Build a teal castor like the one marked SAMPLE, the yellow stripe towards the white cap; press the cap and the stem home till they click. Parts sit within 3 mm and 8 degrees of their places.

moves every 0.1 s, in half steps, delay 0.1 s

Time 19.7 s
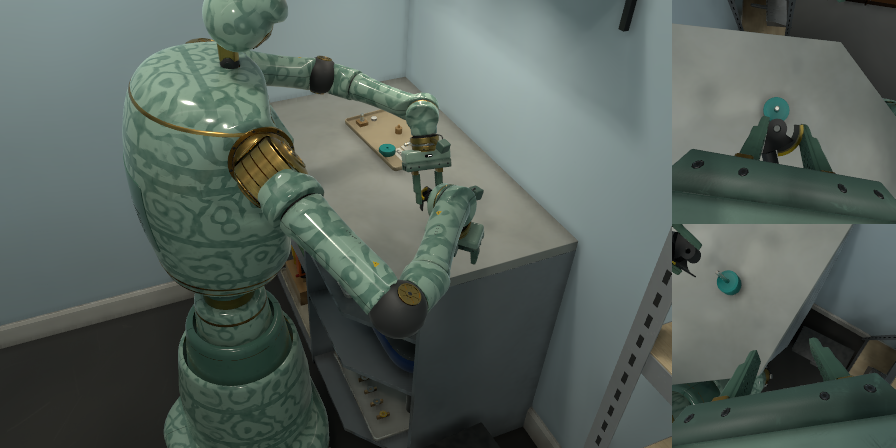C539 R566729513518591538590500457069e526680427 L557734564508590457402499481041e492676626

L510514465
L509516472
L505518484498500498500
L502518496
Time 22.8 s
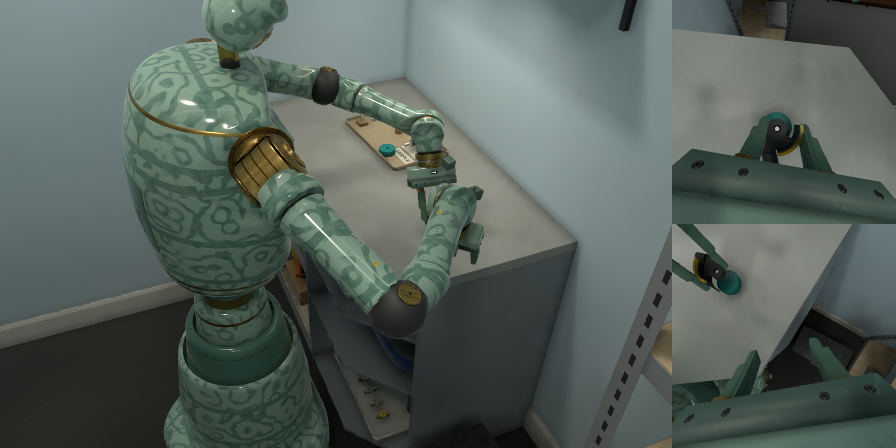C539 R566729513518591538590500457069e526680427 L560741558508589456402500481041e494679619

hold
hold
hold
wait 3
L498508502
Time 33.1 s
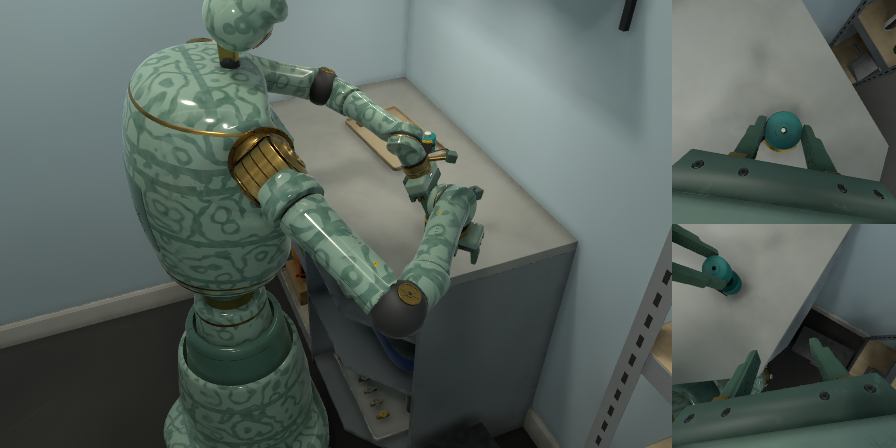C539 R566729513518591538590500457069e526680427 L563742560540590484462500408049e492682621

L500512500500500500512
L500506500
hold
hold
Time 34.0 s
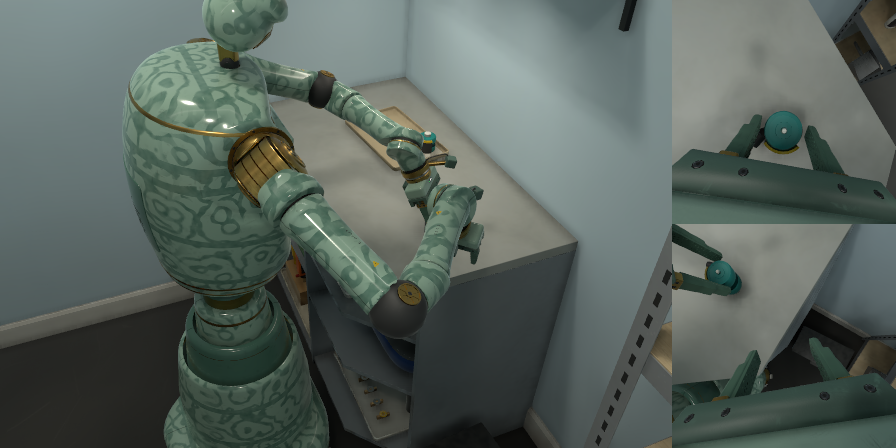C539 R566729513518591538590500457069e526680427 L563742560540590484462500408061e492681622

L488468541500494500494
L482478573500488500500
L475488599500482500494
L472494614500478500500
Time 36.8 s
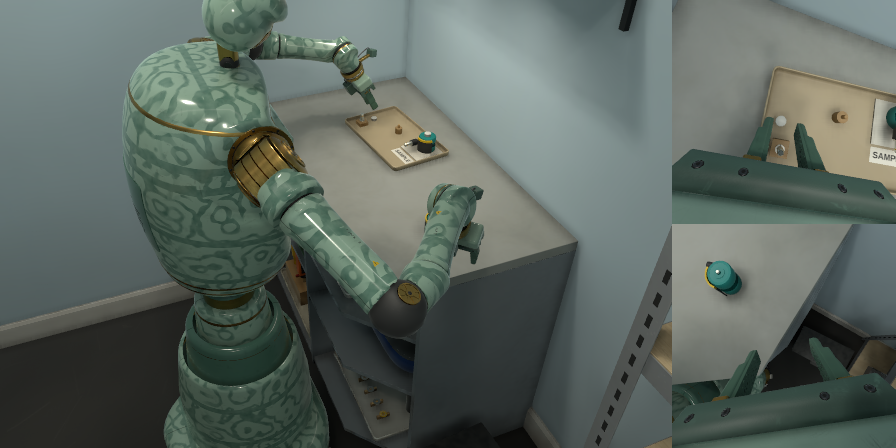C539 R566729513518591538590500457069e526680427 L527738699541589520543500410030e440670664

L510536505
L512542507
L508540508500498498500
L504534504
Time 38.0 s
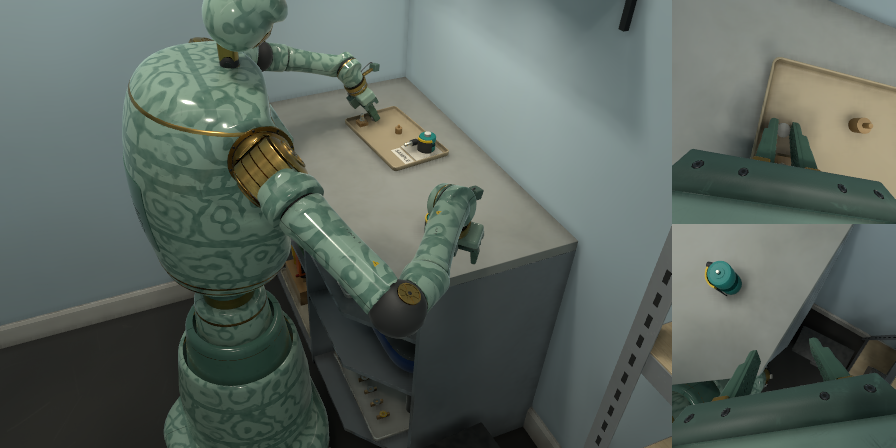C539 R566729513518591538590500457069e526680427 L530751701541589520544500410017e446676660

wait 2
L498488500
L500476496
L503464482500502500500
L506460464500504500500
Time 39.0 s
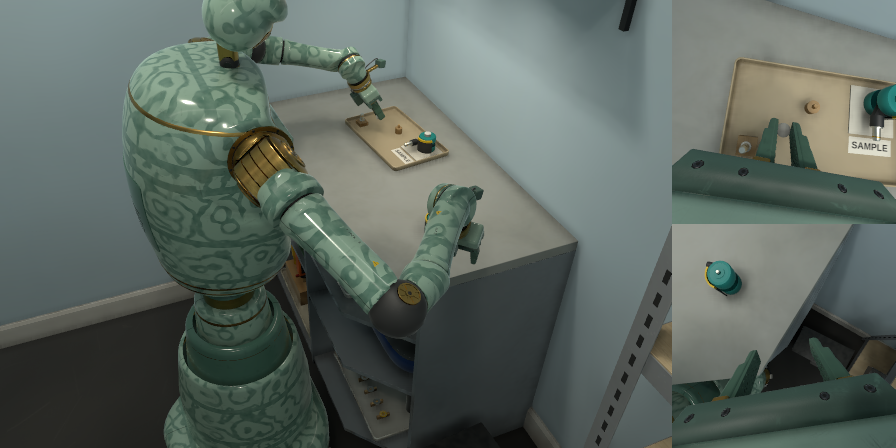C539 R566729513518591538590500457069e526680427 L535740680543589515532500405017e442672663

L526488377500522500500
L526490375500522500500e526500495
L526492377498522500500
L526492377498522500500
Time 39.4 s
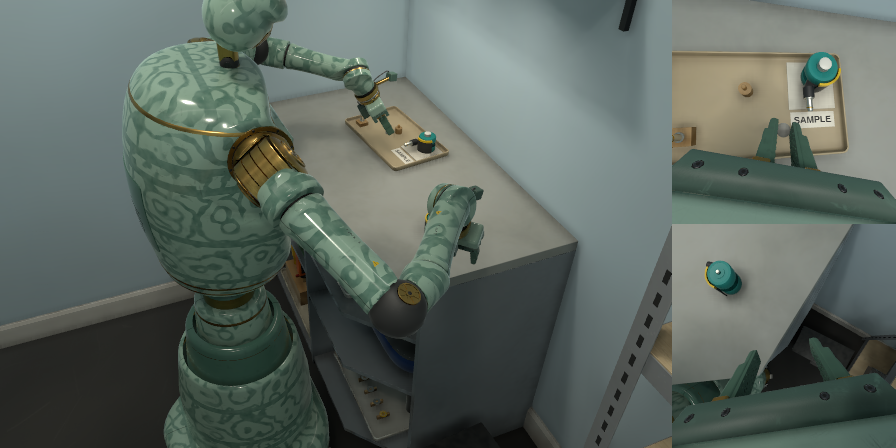C539 R566729513518591538590500457069e526680427 L540738653545589507516500401017e446672662

L524492377500522500500
L524492377500522500500
L526494377498522500500
L526494377498522500500
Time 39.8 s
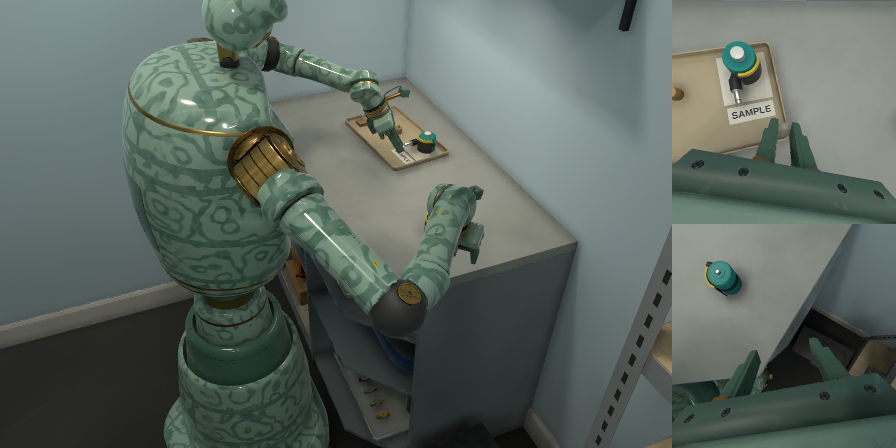C539 R566729513518591538590500457069e526680427 L546737625546589499499500400017e457675657

L524494377500522500500
L524496377500522500500e568504458
L524498377500520500500
L524498377500520500500
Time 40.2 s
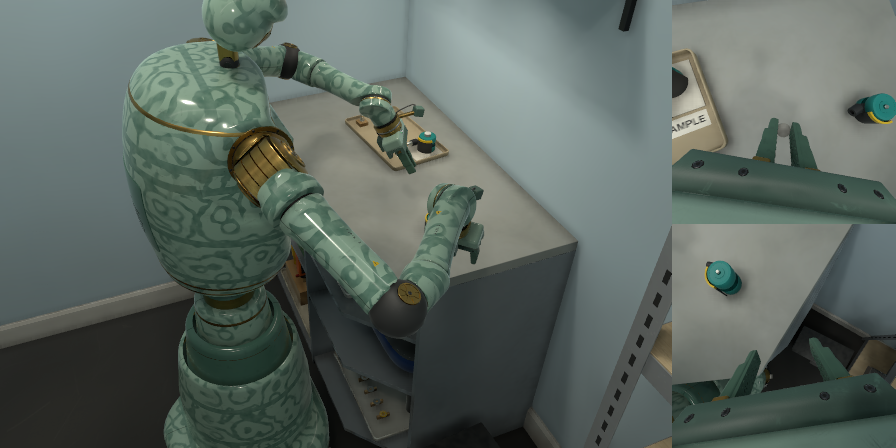C539 R566729513518591538590500457069e526680427 L552736598545589492482500402017e472677648

L522498379500520500500
L522498383500522500500
L521498395500520500500
L515500411498518498500
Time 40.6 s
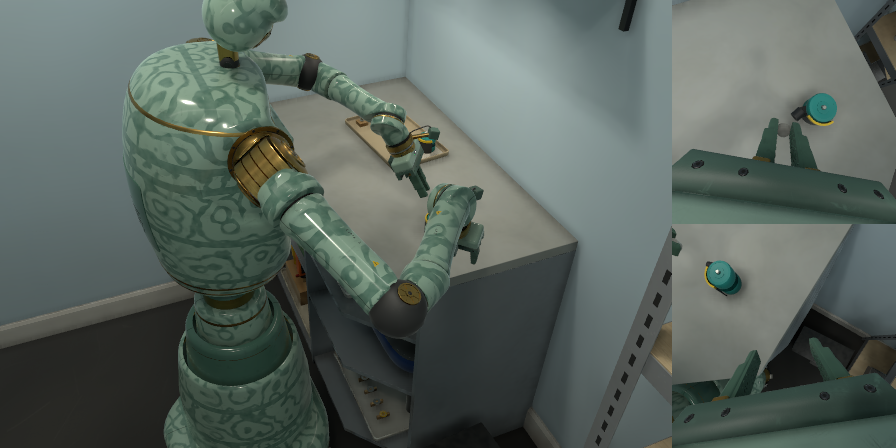C539 R566729513518591538590500457069e526680427 L557736572542589485467500406017e485678634

L511500435498512498500
L506500460500508500500
L503498480
hold
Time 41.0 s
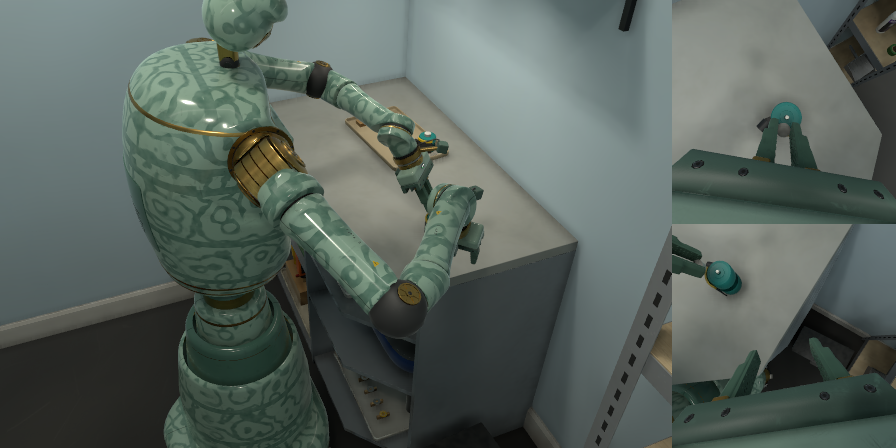C539 R566729513518591538590500457069e526680427 L559736562542589482461500408017e490679627

hold
hold
L512502493
L523506487
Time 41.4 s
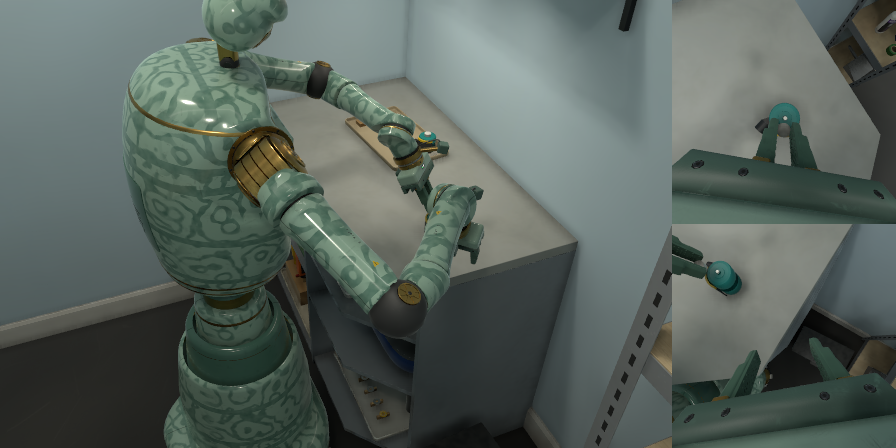C539 R566729513518591538590500457069e526680427 L560736561542589482461500408017e490679626

L519512487
L508516496
L502516500
L500516500
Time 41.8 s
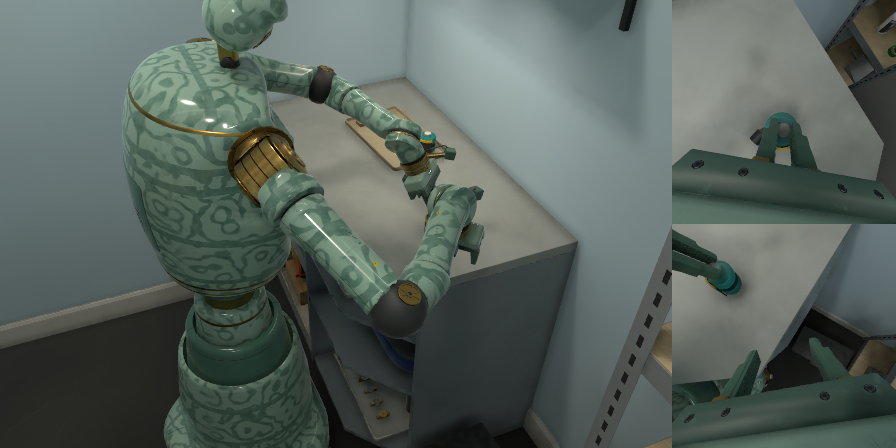C539 R566729513518591538590500457069e526680427 L563740559542589482461500408017e491681622

L500514500
L498516500
L498518500
L500516500
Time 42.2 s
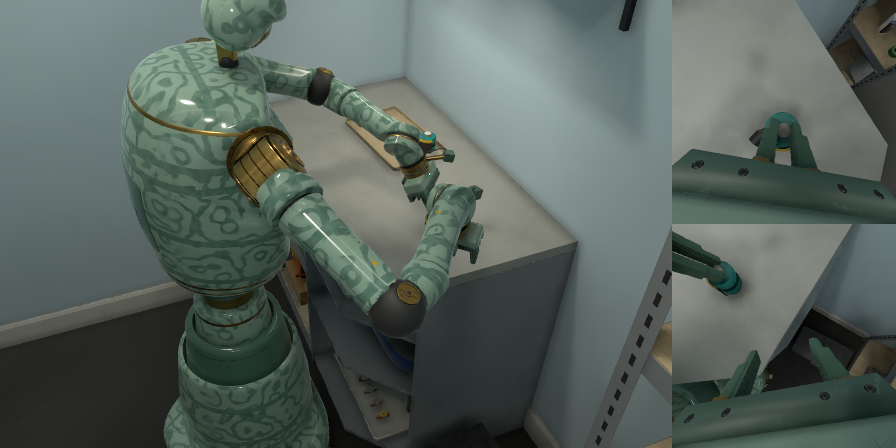C539 R566729513519591538590499457069e526680427 L563740559543589482461500408017e491682622

hold
hold
L498508500
L498500500500500502517
hold
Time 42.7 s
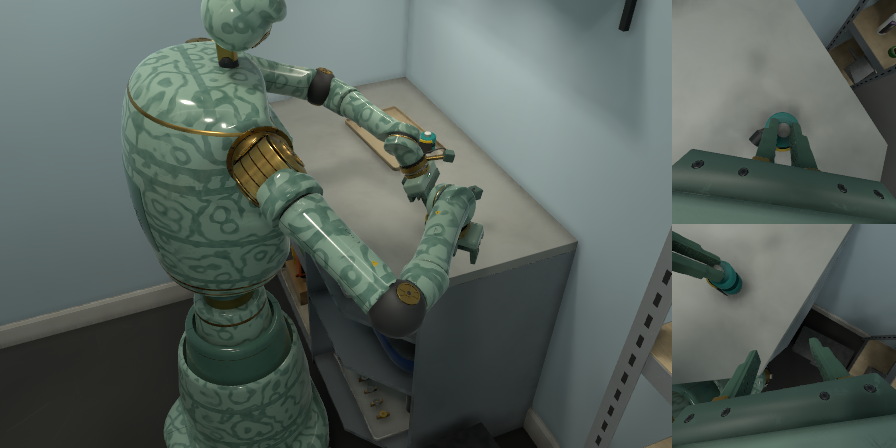C539 R566729513518591538590500457069e526680427 L563740559542589482461500408020e491682623

hold
L498498500
L500496500
L500486500
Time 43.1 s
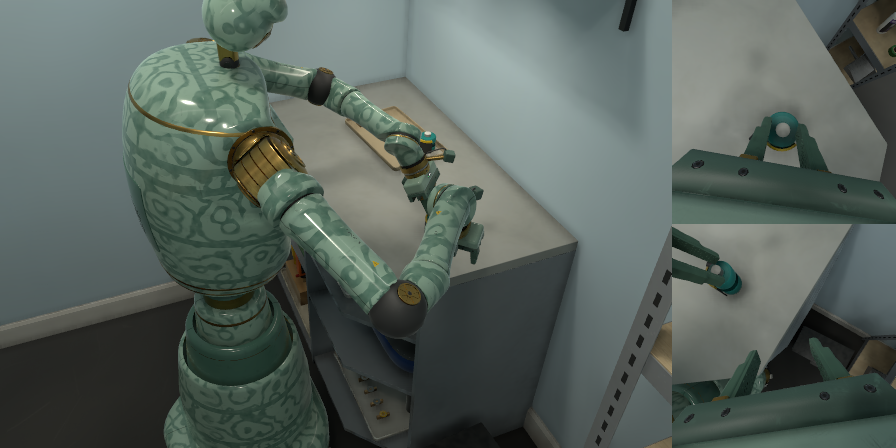C539 R566729513518591538590500457069e526680427 L563740559542589482461500408034e491681622

R500498502502498500503 L498474504
R497498516504490500500 L491470522
R494498534506480502500 L482474545500498498500
R493496558510468501500 L472484574500494494500
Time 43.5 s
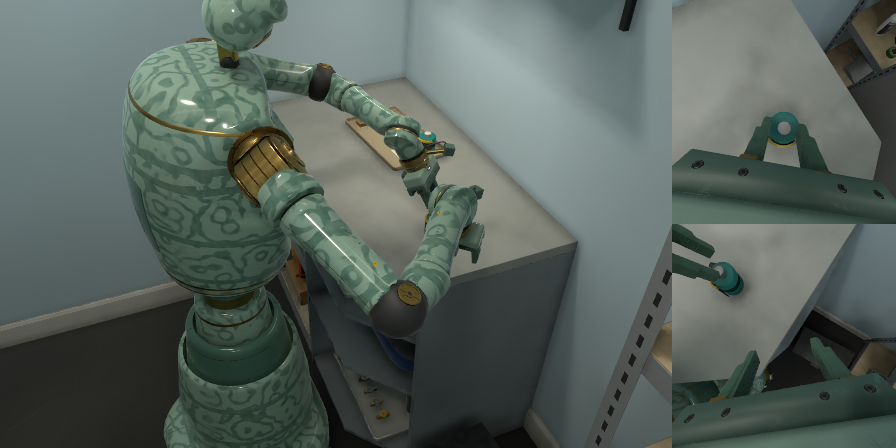C539 R566729515516590541593501462072e527681429 L561735563542589482461500408034e489678628

R490498579514458501505 L465490598498492492500
R487500595518448501500 L460496610498492494500
R485504605522442501500 L458498614498492494500
R486510609522440501500 L456500616498492492500
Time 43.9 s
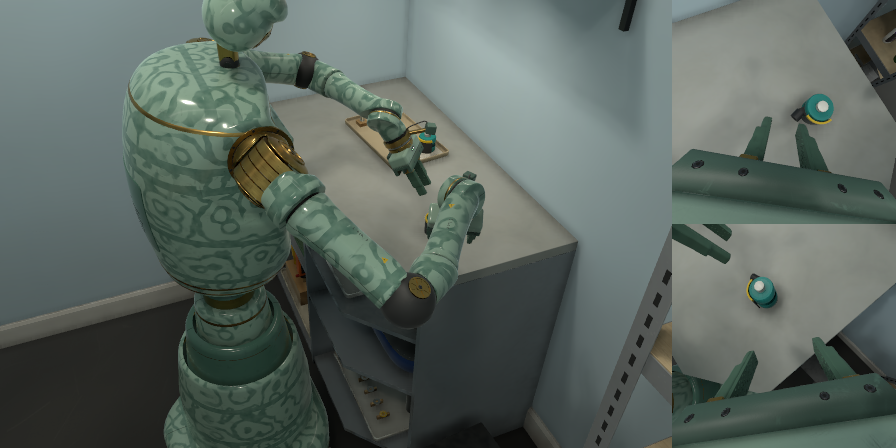C539 R564729534498585553600504497077e533688442 L553733585548586484466501406034e473678646

R485514605522442501500 L456500616498490492497
R485516591520448501500 L456500618498490494497
R488516573516456499500 L458500616500492494500
R493512550512468499500 L458500614500492492500
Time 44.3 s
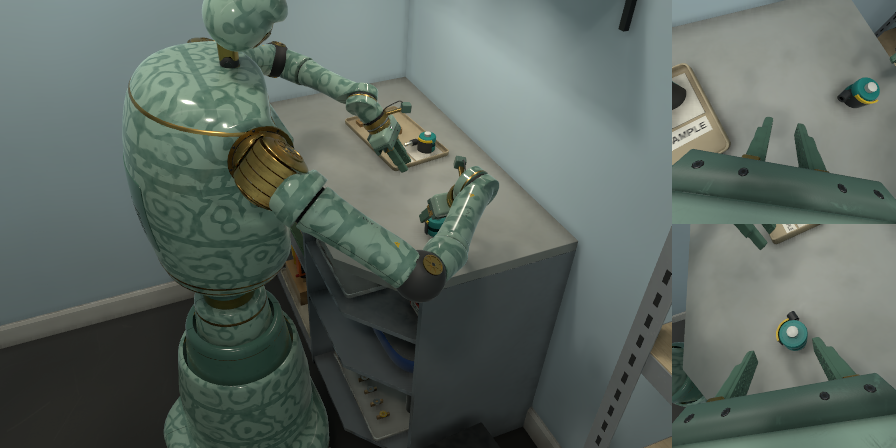C539 R561732555473576560592502539077e539691462 L544733611554583486473501404031e452676659

R494508530508480500500 L458502616498492492500e412474533
R497504514504492500500 L456502616498492492500e415468526
R498500504500498500500 L458502616500492492500
L458504616500492492500
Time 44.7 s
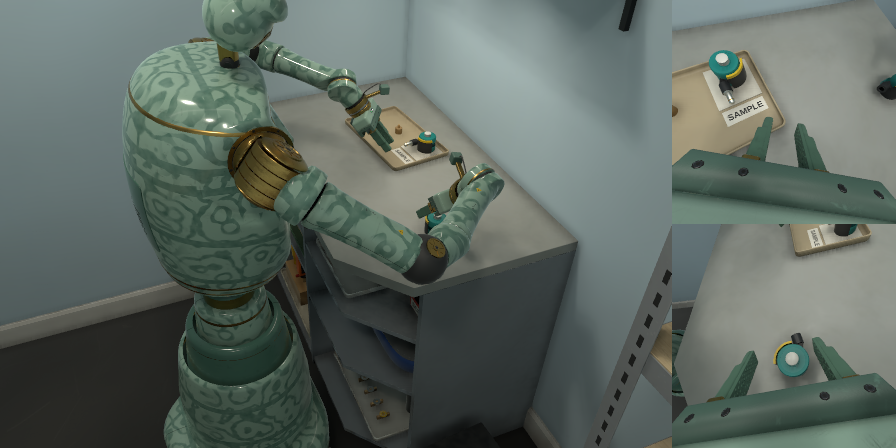C539 R560734562465573559586500550077e540691468 L534734637560579488479501402031e433670665

L456504616498490494500
L456504616498492494500
R500500498 L456506616500492492500
L458506616500492492500
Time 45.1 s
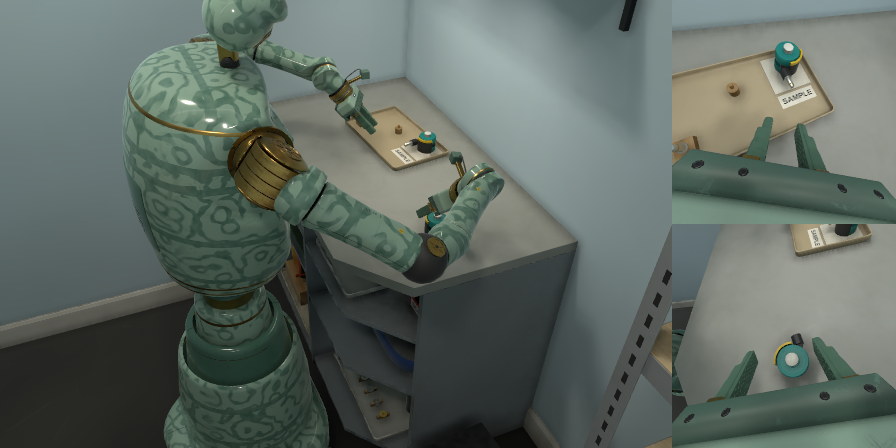C539 R560734562465573559586500551077e540691468 L525735663565576491486501401031e421665666

L458506614498490492500
L461506602498492492500
L468506586500494494500
L477504563500494496500
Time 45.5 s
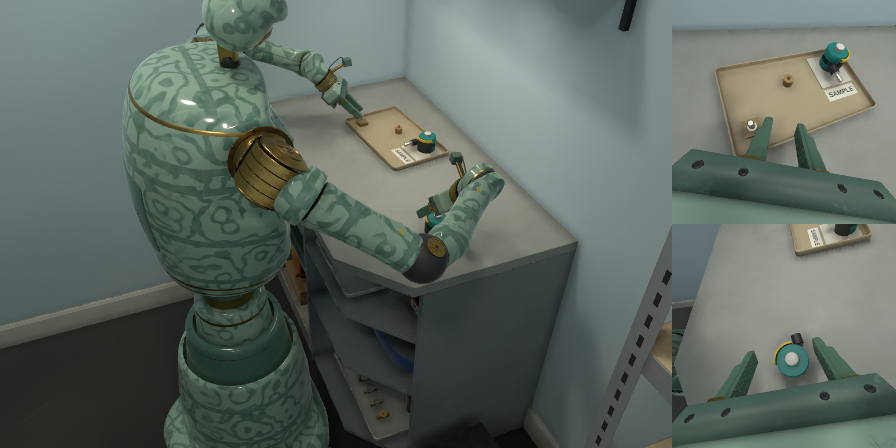C539 R560734562465573559586500550077e540691468 L516736687569572494492500400031e417666665

L484502539
L491500518
hold
hold
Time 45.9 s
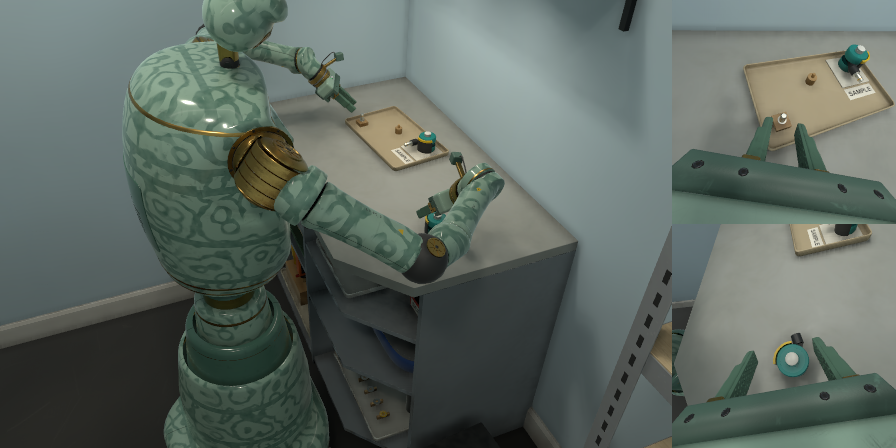C539 R560734562465573559586500550077e540691468 L513737695570571496494500400031e417667665

L500500498
hold
hold
R496516508500502500500 L512510497500496498500
R497534514 L526522497500494498500
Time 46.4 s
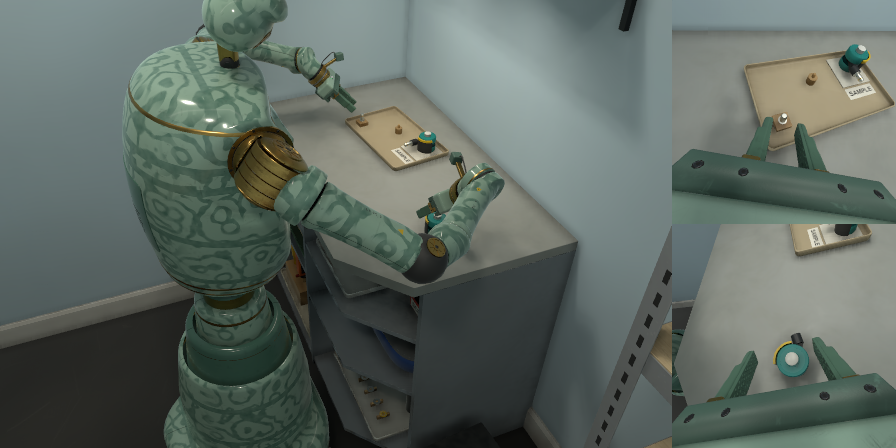C539 R560735562466573559587500550077e540692469 L514738694571570497495500400031e418667665

R497542516500504500500 L528528499500492500500
R497542516 L526528499
R497536510 L518524497500496500500
R498530504 L510520499
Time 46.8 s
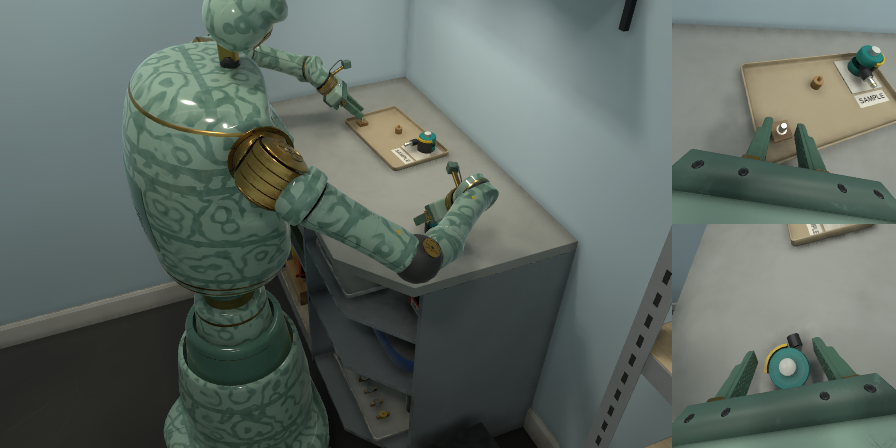C539 R559745565466573560587501548077e538696473 L520744694571571499499500400031e424672664

R498526500 L504512500
R498524498
R498514498 L500498498
R500504500
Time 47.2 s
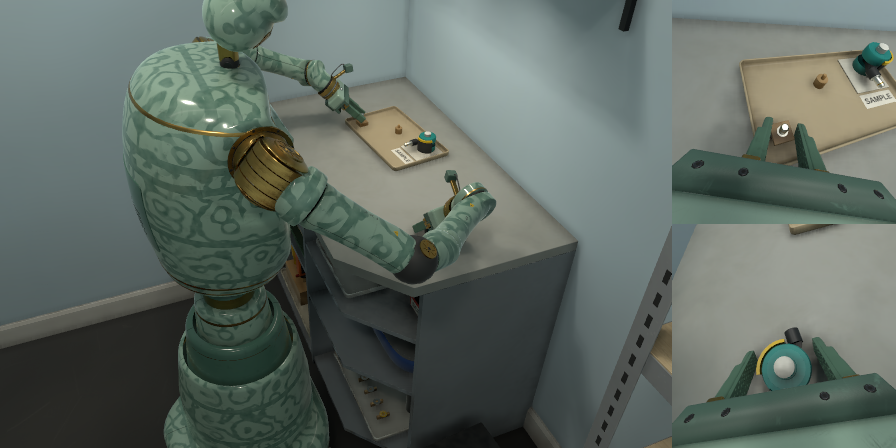C539 R559749566467573560588500548077e537697474 L520746694571571500500500400031e425673664

hold
hold
R500500500500500500460 L500500500500500500469
R500500500500500500460
R498500500500500500460
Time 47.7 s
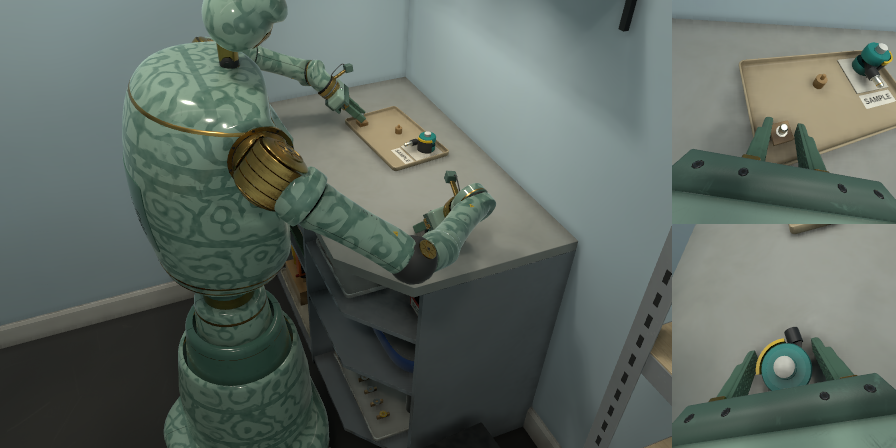C539 R559749566467573560588500548053e537697474 L520746694571571500500500400010e425673664

R498500500500500500460
R498500500500500500460
R498500500500500500460
hold
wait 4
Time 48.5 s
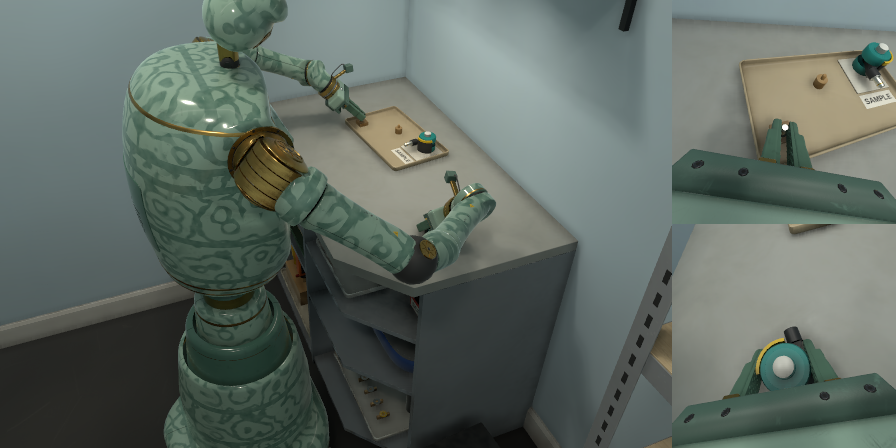C539 R559749566467573560588500548053e537697474 L520746694571571500500500400009e425673664

hold
hold
hold
hold
hold
R500500498
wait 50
L500492500
L500484500
L500476500
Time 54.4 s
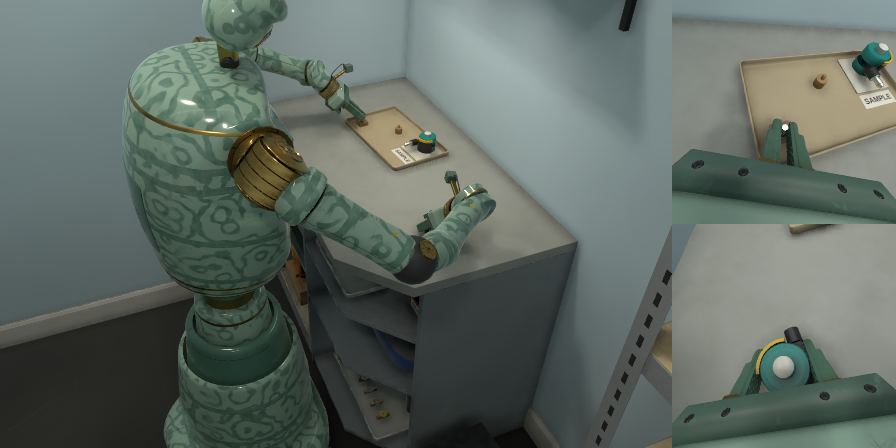C539 R559749566467573560588500548053e537697474 L520745694571571500500500400009e424672664

L500468496
L501462486498498500500
L509460472492496500500
L515472449472486503500
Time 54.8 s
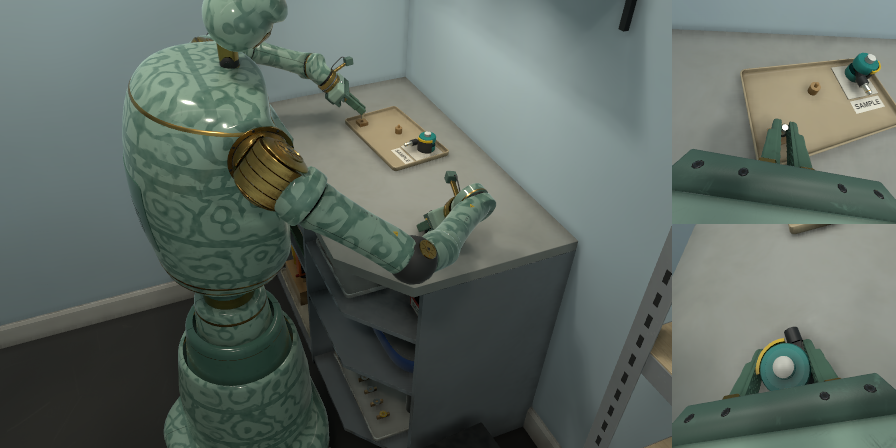C539 R559749566467573560588500548053e537697474 L521738692571571500501498400009e422668665

L522484425454474504500
L527492402442468507500e512490503
L532494388436464509500
L536498380435462513500
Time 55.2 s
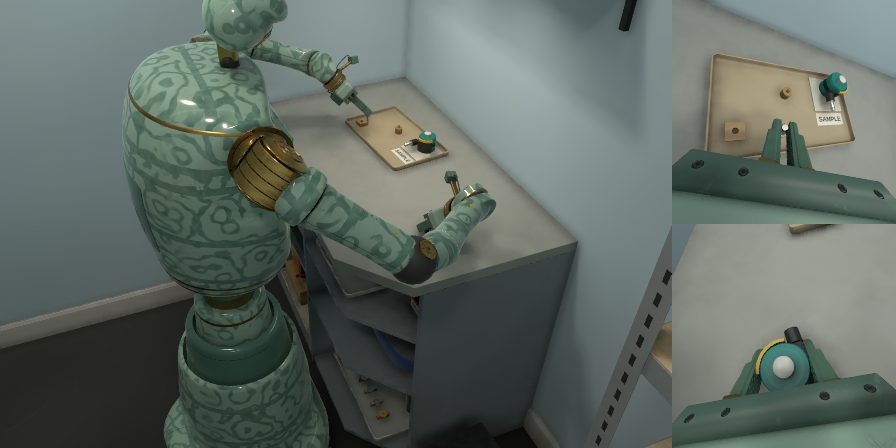C539 R559749566467573560588500548053e537698474 L526734674569572488522464409009e424666666

L536500376433462517500
L536500376435462521500
L536498376437460525500
L534500378437460529500
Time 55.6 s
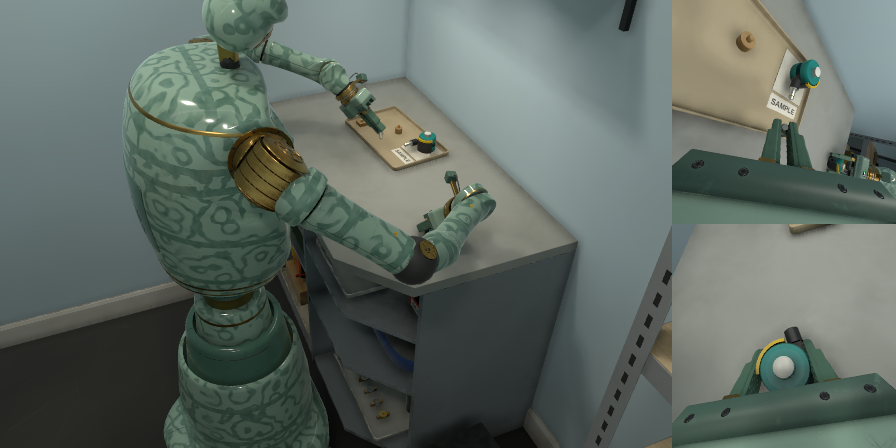C539 R559749566467573560588500548053e537697474 L535735647564572473552433447009e433669665

L534502378440462531500
L534502376442462535500e565518483
L534504378446460539500e571518478
L534504380450462539500e573526470
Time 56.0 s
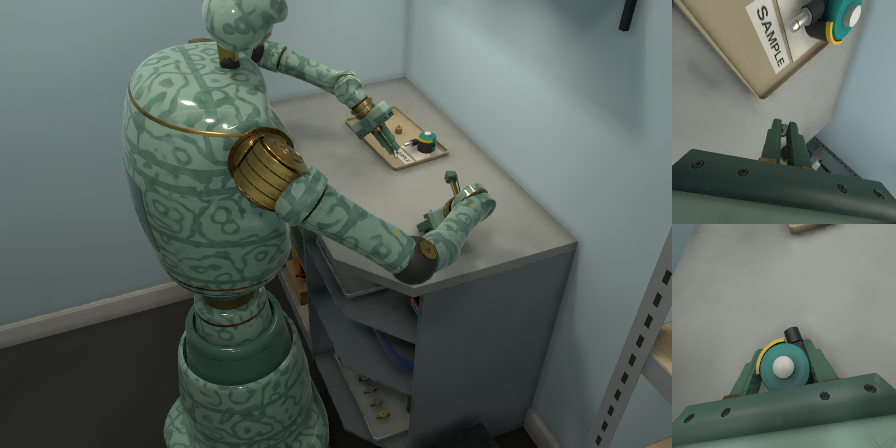C539 R559749566467573560588500548053e537697474 L542735619556572459578438498009e448673661

L534504382452466537500e568528464
L530504390456466540500
L525506401460466544500
L520504417466470540500
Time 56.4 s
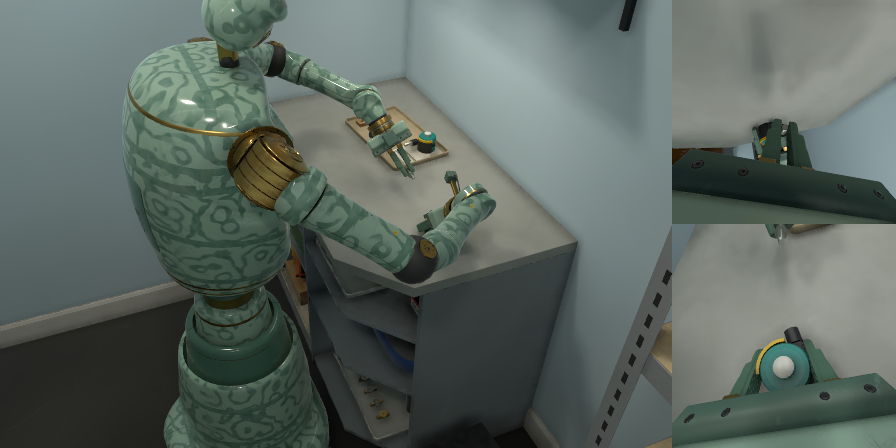C539 R559749566467573560588500548053e537697474 L550737594547571448588471538009e463679653

L517502433474476531500
L512502451483484521500
L508502470489490513500
L503500484494494506500
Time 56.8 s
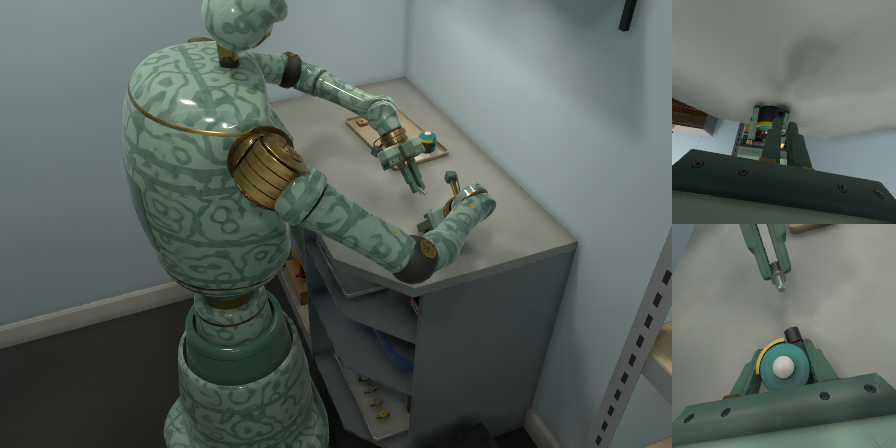C539 R559749566467573560588500548052e537697474 L553738581540571442584498555009e470682647

L502498496
hold
hold
hold
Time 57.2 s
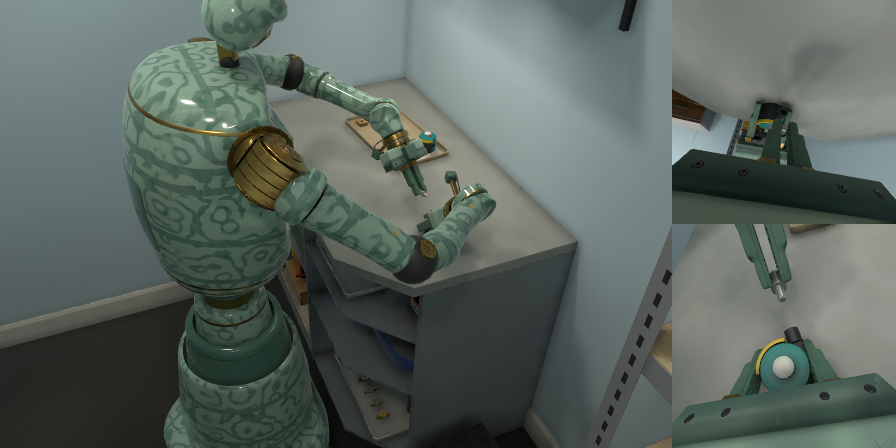C539 R559749566467573560588500548052e537697474 L554738579540571442583500556009e470682646

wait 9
L498518498
L498536498500498500500
L498542498500496500500
L498542496500496500500
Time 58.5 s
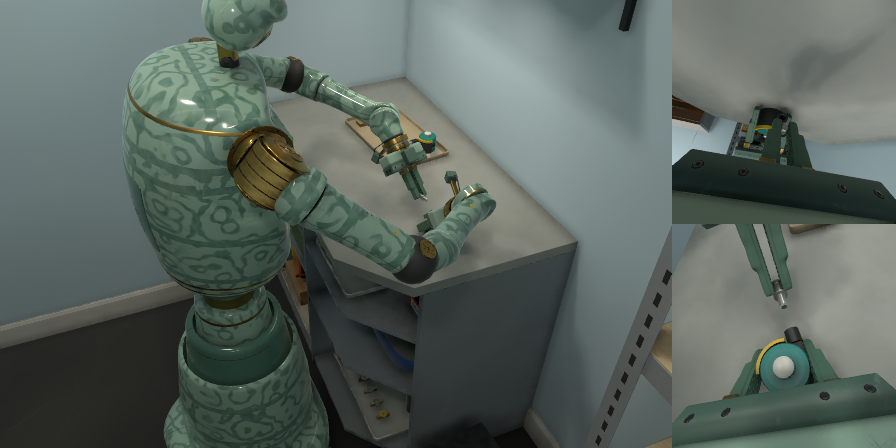C539 R559749566467573560588500548052e537697474 L553743579540571442582500557009e470686645

L504528492
L507512488
L507502486
L507500488
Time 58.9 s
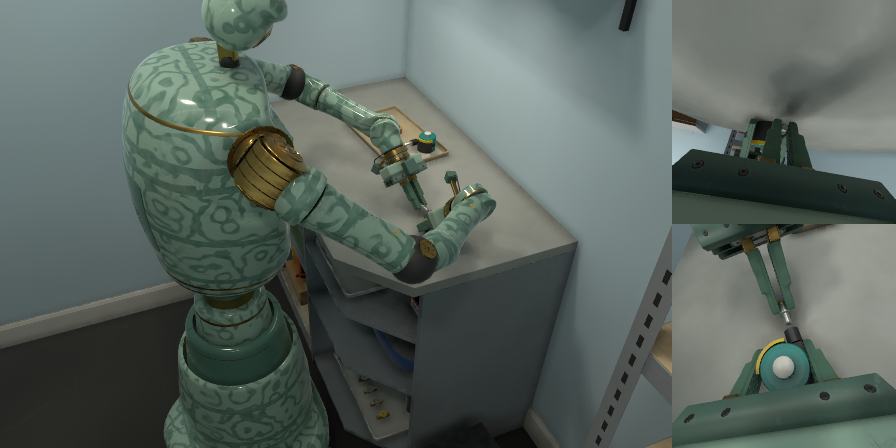C539 R559749566467573560588500548052e537697474 L554748577541571443581500558009e471688642

L507498490
L507498490
L506498492
hold
